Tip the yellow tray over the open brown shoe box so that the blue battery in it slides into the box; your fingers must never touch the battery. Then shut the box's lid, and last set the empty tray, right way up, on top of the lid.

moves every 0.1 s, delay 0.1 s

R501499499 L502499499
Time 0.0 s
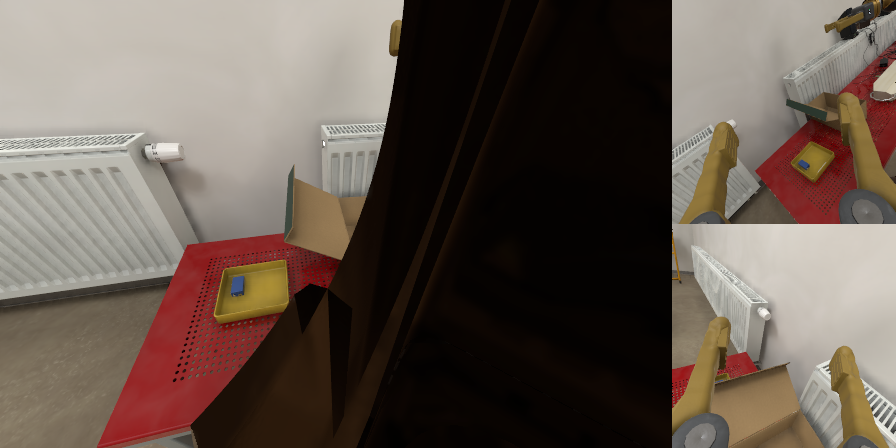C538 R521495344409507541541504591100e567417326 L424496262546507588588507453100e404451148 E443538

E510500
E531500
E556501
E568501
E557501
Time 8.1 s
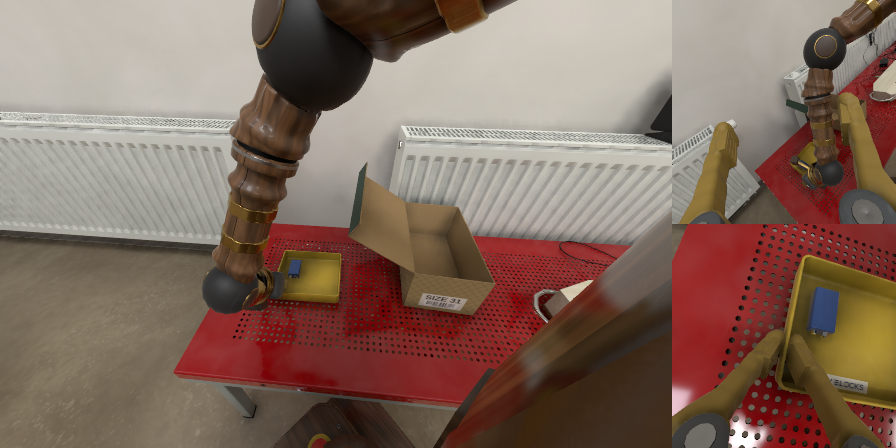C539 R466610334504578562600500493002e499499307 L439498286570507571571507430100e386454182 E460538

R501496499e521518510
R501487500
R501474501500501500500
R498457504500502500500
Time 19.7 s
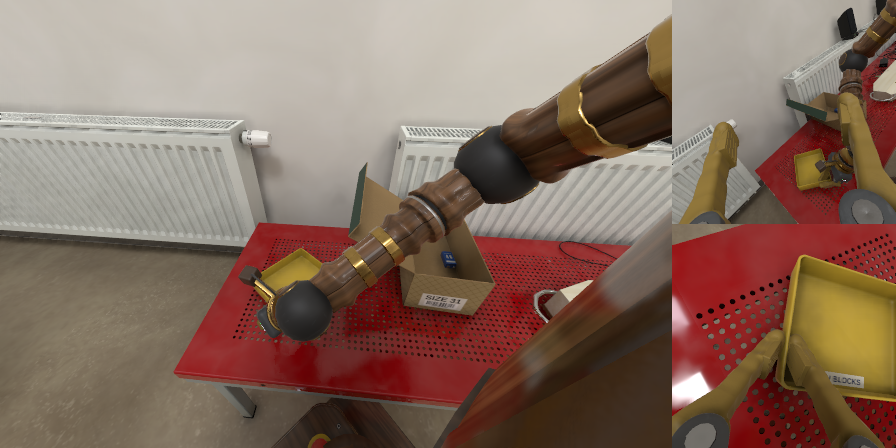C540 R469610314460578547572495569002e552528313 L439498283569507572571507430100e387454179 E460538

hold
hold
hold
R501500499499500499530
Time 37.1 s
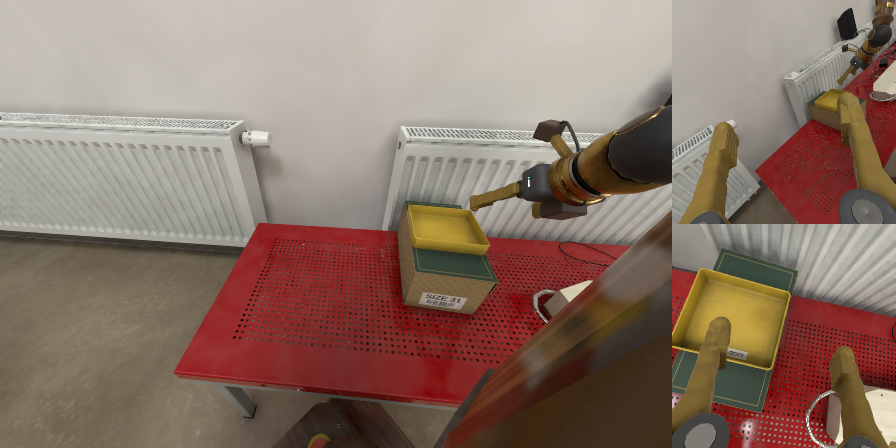C540 R581560338503576564599505489100e623456297 L439499283569507572571507430100e387455179 E460538

hold
R501500499
hold
hold
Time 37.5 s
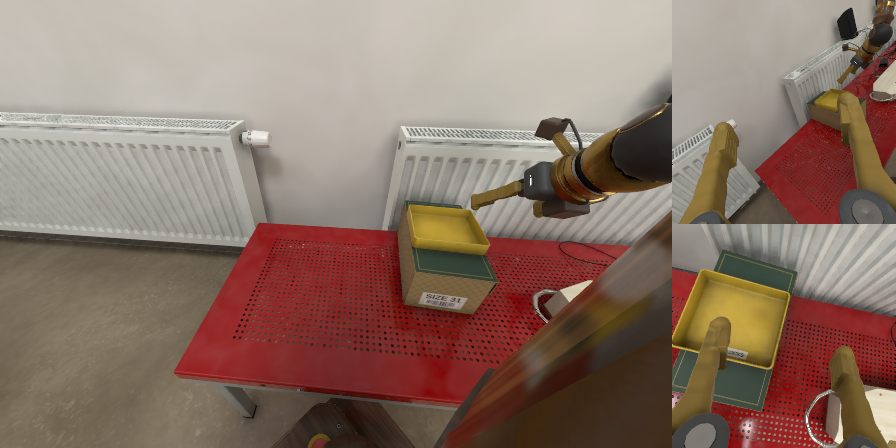C540 R581559338503576565599505489100e623455297 L439499283569507572571507430100e387454179 E460538

hold
R502500499
hold
hold
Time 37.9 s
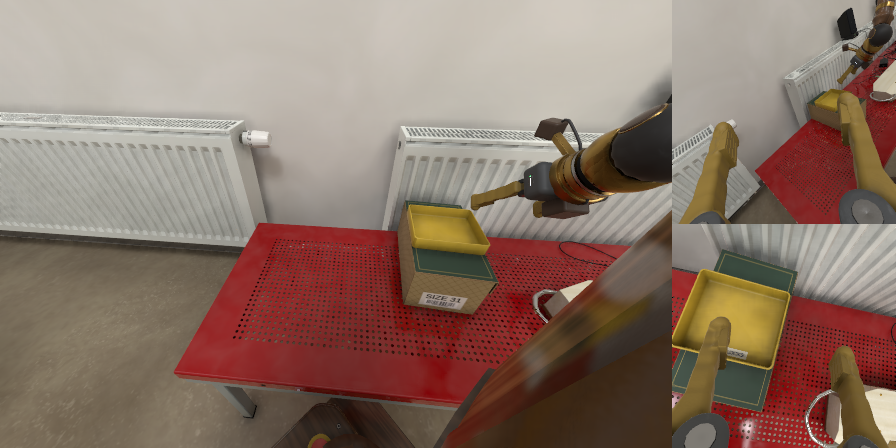C540 R581559338503576565599506489100e623455297 L439499283569507572571507430100e387454179 E460538

hold
hold
hold
hold
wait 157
done
